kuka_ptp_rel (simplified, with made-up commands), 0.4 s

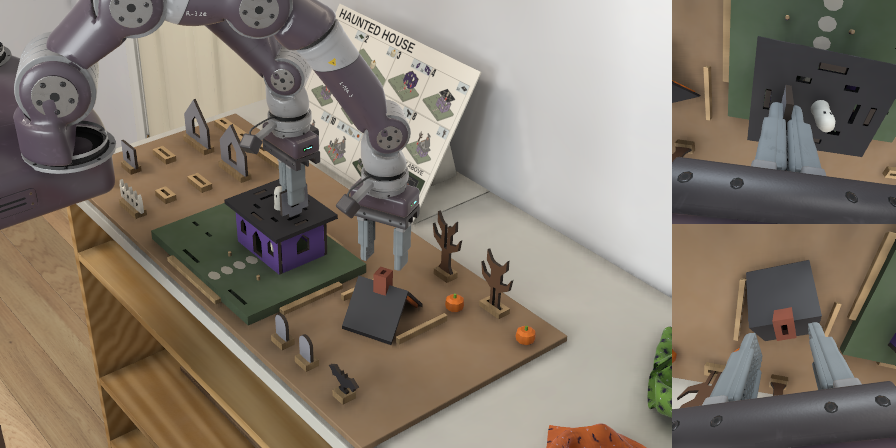R joints 28 45 39 64 0 33 -53, 458 -402 135, 0 0 -100, -42 91 0, 47. L joints -47 66 11 56 0 47 47, 427 -199 159, 0 0 -100, -1 100 0, 6. Torso joints 849. Base. Camera -428 -1518 1107, 49 69 -54, 81 -59 -2

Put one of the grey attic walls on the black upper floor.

L: PTP_REL {A1 0.04, A2 0.95, A3 0.16, A4 -0.46, A5 0.00, A6 -0.66, A7 -0.04}
L: GRIP(0.0)
